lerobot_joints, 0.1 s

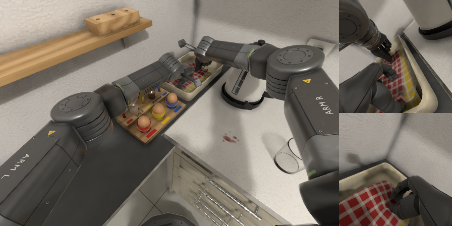R joints 97 25 -115 49 63 -47 82, 750 -304 37, 24 4 -97, 80 -57 17, 10, tips 15 35 125, 24 60 125, 6 60 126, -10 40 66, -22 39 60. L joints 83 -15 -86 38 59 -40 14, 644 -200 28, 27 -3 -96, -68 71 -21, 58, tips 15 -10 125, 24 -83 125, 6 -83 125, -10 -40 66, -21 -39 59. Torso joints 288. Base. Head -11 46. Camera 94 -18 475, 65 -14 -75, -20 -98 1
{"right_j1.pos": 96.6, "right_j2.pos": 25.2, "right_j3.pos": -114.9, "right_j4.pos": 48.7, "right_j5.pos": 63.0, "right_j6.pos": -47.5, "right_j7.pos": 81.7, "right_grip.pos": 10, "right_thumb_x.pos": 15.4, "right_thumb_y.pos": 34.9, "right_thumb_z.pos": 124.5, "right_index_x.pos": 23.7, "right_index_y.pos": 59.6, "right_index_z.pos": 125.1, "right_middle_x.pos": 6.1, "right_middle_y.pos": 59.9, "right_middle_z.pos": 125.6, "right_ring_x.pos": -10.1, "right_ring_y.pos": 40.3, "right_ring_z.pos": 66.5, "right_little_x.pos": -21.7, "right_little_y.pos": 39.2, "right_little_z.pos": 60.0, "left_j1.pos": 83.5, "left_j2.pos": -15.0, "left_j3.pos": -85.8, "left_j4.pos": 37.6, "left_j5.pos": 59.3, "left_j6.pos": -40.2, "left_j7.pos": 13.8, "left_grip.pos": 61, "left_thumb_x.pos": 15.0, "left_thumb_y.pos": -10.0, "left_thumb_z.pos": 124.7, "left_index_x.pos": 23.7, "left_index_y.pos": -83.4, "left_index_z.pos": 124.9, "left_middle_x.pos": 6.2, "left_middle_y.pos": -83.3, "left_middle_z.pos": 125.3, "left_ring_x.pos": -9.7, "left_ring_y.pos": -40.2, "left_ring_z.pos": 65.6, "left_little_x.pos": -21.3, "left_little_y.pos": -38.7, "left_little_z.pos": 59.3, "t1.pos": 288.3, "forward.pos": 0.0, "left.pos": 0.0, "turn_left.pos": 0.0, "pan.pos": -11.4, "tilt.pos": 45.9}

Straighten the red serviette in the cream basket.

{"right_j1.pos": 96.1, "right_j2.pos": 25.0, "right_j3.pos": -114.9, "right_j4.pos": 48.2, "right_j5.pos": 62.7, "right_j6.pos": -47.1, "right_j7.pos": 81.9, "right_grip.pos": 10, "right_thumb_x.pos": 15.4, "right_thumb_y.pos": 34.5, "right_thumb_z.pos": 124.6, "right_index_x.pos": 23.7, "right_index_y.pos": 59.7, "right_index_z.pos": 125.1, "right_middle_x.pos": 6.1, "right_middle_y.pos": 59.8, "right_middle_z.pos": 125.6, "right_ring_x.pos": -10.1, "right_ring_y.pos": 40.3, "right_ring_z.pos": 66.5, "right_little_x.pos": -21.4, "right_little_y.pos": 39.3, "right_little_z.pos": 60.1, "left_j1.pos": 83.3, "left_j2.pos": -15.0, "left_j3.pos": -85.8, "left_j4.pos": 37.6, "left_j5.pos": 59.2, "left_j6.pos": -39.9, "left_j7.pos": 13.9, "left_grip.pos": 61, "left_thumb_x.pos": 15.0, "left_thumb_y.pos": -9.9, "left_thumb_z.pos": 123.8, "left_index_x.pos": 23.6, "left_index_y.pos": -83.6, "left_index_z.pos": 124.9, "left_middle_x.pos": 6.1, "left_middle_y.pos": -83.5, "left_middle_z.pos": 125.3, "left_ring_x.pos": -9.8, "left_ring_y.pos": -40.7, "left_ring_z.pos": 65.2, "left_little_x.pos": -21.0, "left_little_y.pos": -38.7, "left_little_z.pos": 59.4, "t1.pos": 288.2, "forward.pos": 0.0, "left.pos": 0.0, "turn_left.pos": 0.0, "pan.pos": -11.5, "tilt.pos": 46.0}
